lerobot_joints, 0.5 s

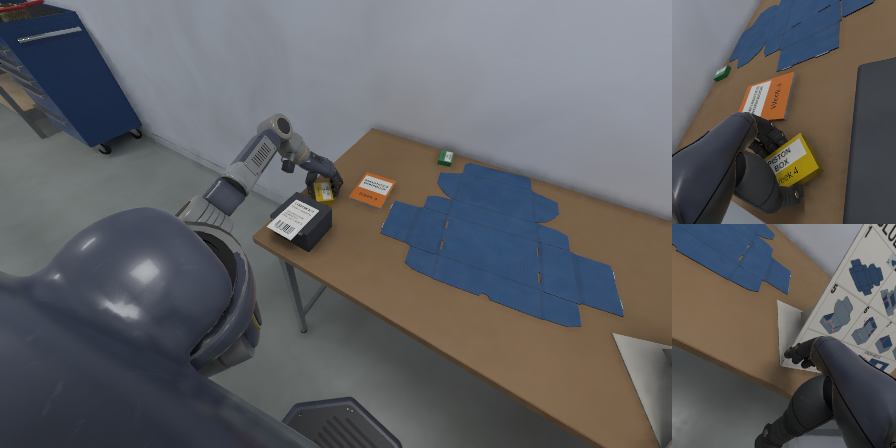R joints 92 23 -54 131 40 -105 -10, 348 -340 874, 0 0 -100, 100 -1 0, 96, tips 15 -12 123, 21 106 124, 4 106 125, -13 107 122, -28 104 102. L joints 64 64 -59 52 84 -80 -66, 536 459 815, 0 0 -100, -72 69 0, 47, tips 15 -16 124, 21 -78 125, 4 -78 125, -13 -78 121, -28 -75 109. Torso joints 499. Base. Head 39 49. Camera 93 49 1357, 51 42 -75, 63 -78 0
{"right_j1.pos": 91.7, "right_j2.pos": 23.1, "right_j3.pos": -54.0, "right_j4.pos": 130.6, "right_j5.pos": 39.7, "right_j6.pos": -104.6, "right_j7.pos": -9.9, "right_grip.pos": 100, "right_thumb_x.pos": 14.9, "right_thumb_y.pos": -12.0, "right_thumb_z.pos": 123.1, "right_index_x.pos": 21.1, "right_index_y.pos": 105.6, "right_index_z.pos": 124.2, "right_middle_x.pos": 3.9, "right_middle_y.pos": 106.3, "right_middle_z.pos": 125.3, "right_ring_x.pos": -12.5, "right_ring_y.pos": 106.7, "right_ring_z.pos": 121.6, "right_little_x.pos": -28.2, "right_little_y.pos": 104.3, "right_little_z.pos": 102.2, "left_j1.pos": 63.9, "left_j2.pos": 64.1, "left_j3.pos": -58.6, "left_j4.pos": 52.4, "left_j5.pos": 84.1, "left_j6.pos": -80.3, "left_j7.pos": -66.3, "left_grip.pos": 49, "left_thumb_x.pos": 15.1, "left_thumb_y.pos": -15.8, "left_thumb_z.pos": 124.5, "left_index_x.pos": 21.1, "left_index_y.pos": -78.2, "left_index_z.pos": 125.4, "left_middle_x.pos": 4.0, "left_middle_y.pos": -78.0, "left_middle_z.pos": 125.3, "left_ring_x.pos": -12.7, "left_ring_y.pos": -77.7, "left_ring_z.pos": 121.2, "left_little_x.pos": -28.0, "left_little_y.pos": -75.1, "left_little_z.pos": 109.2, "t1.pos": 498.6, "forward.pos": 0.0, "left.pos": 0.0, "turn_left.pos": 0.0, "pan.pos": 39.1, "tilt.pos": 48.7}

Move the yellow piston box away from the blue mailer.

{"right_j1.pos": 60.9, "right_j2.pos": 34.6, "right_j3.pos": -58.2, "right_j4.pos": 132.1, "right_j5.pos": 27.5, "right_j6.pos": -110.1, "right_j7.pos": 24.8, "right_grip.pos": 100, "right_thumb_x.pos": 14.9, "right_thumb_y.pos": -12.0, "right_thumb_z.pos": 123.1, "right_index_x.pos": 21.1, "right_index_y.pos": 105.6, "right_index_z.pos": 124.3, "right_middle_x.pos": 3.9, "right_middle_y.pos": 106.3, "right_middle_z.pos": 125.3, "right_ring_x.pos": -12.6, "right_ring_y.pos": 106.7, "right_ring_z.pos": 121.6, "right_little_x.pos": -28.2, "right_little_y.pos": 104.3, "right_little_z.pos": 102.2, "left_j1.pos": 63.8, "left_j2.pos": 68.9, "left_j3.pos": -56.3, "left_j4.pos": 58.3, "left_j5.pos": 84.2, "left_j6.pos": -85.0, "left_j7.pos": -56.6, "left_grip.pos": 57, "left_thumb_x.pos": 15.1, "left_thumb_y.pos": -11.3, "left_thumb_z.pos": 124.5, "left_index_x.pos": 21.1, "left_index_y.pos": -82.2, "left_index_z.pos": 125.5, "left_middle_x.pos": 3.9, "left_middle_y.pos": -81.9, "left_middle_z.pos": 125.3, "left_ring_x.pos": -12.7, "left_ring_y.pos": -80.9, "left_ring_z.pos": 121.3, "left_little_x.pos": -28.0, "left_little_y.pos": -78.4, "left_little_z.pos": 109.3, "t1.pos": 498.0, "forward.pos": -0.1, "left.pos": 0.0, "turn_left.pos": 0.0, "pan.pos": 39.0, "tilt.pos": 48.7}
